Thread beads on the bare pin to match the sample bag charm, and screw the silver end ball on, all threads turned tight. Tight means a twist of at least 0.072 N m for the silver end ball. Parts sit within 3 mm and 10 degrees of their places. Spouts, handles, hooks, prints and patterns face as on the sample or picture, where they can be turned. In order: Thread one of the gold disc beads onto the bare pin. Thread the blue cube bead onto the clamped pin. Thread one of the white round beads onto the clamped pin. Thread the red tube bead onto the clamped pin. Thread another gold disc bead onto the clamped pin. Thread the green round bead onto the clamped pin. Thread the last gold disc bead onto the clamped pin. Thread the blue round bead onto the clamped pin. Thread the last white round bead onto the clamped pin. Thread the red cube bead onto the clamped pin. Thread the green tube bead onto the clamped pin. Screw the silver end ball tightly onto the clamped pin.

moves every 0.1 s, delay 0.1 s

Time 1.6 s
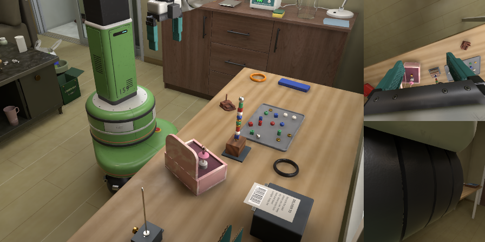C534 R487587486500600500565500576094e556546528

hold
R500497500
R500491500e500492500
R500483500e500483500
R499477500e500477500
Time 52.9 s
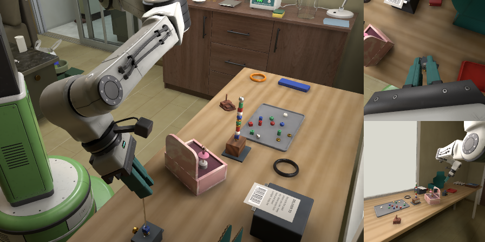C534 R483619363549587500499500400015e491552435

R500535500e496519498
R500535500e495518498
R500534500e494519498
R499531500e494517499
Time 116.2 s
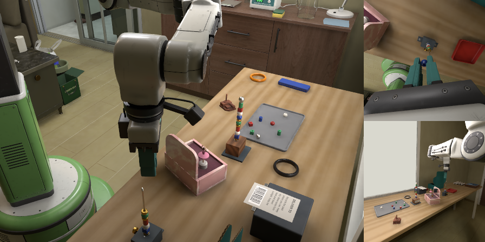C534 R481609364500600500499500400015e503547443

R499508498
hold
R500500500
hold
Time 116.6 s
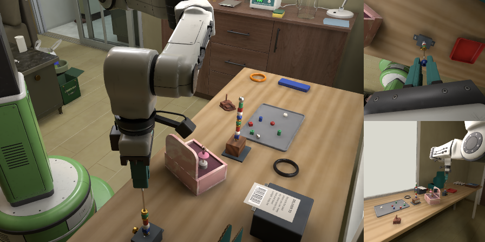C534 R480611363500600500499500400015e503548443

hold
R500504500
R500509500
R500512500
R500512501
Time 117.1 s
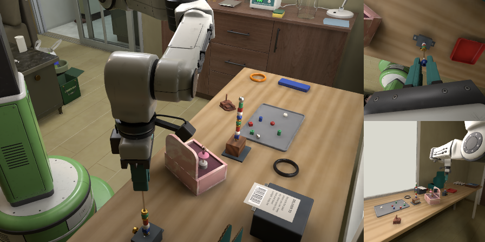C534 R480615363500600500499500400015e503550443

R500515501
R500520500
R500528500
R500531500e497514497
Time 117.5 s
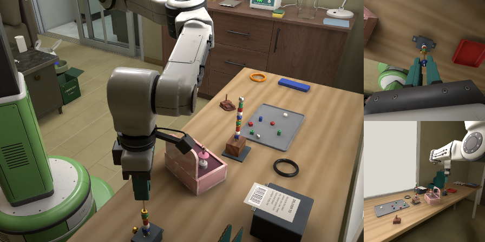C534 R480625363500600500499500400015e503555442

R499527500
R499517500
R500509500
hold
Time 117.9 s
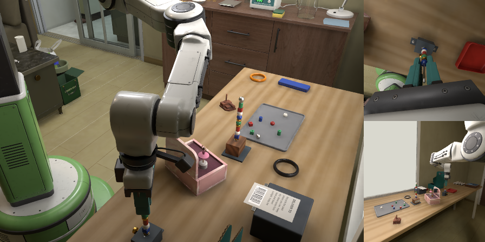C534 R480631363500600500499500400015e502559442

R500499500
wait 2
R500499500500500500510
R500499500500500500509
hold
R500500500
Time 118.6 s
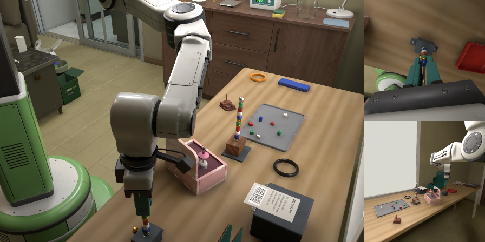C534 R480631363500600500499500400015e502559442

hold
hold
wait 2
R500497500
R500491500
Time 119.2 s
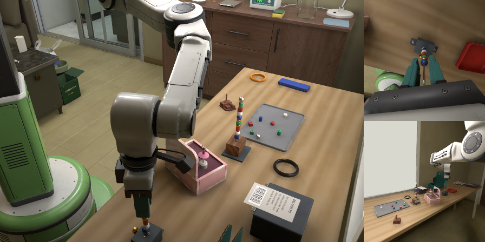C534 R480631363500600500499500400024e502559442

R500481500
R500469500
R501461502
R504456504e506473505
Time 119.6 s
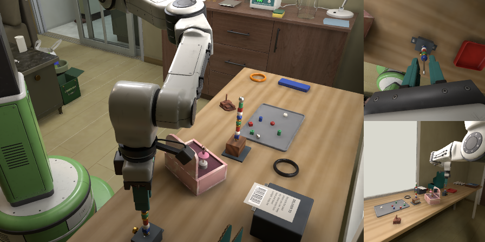C534 R480619364500600500499500400024e503553443

R513462512
R525473524
R536487534
R540495537e536493537
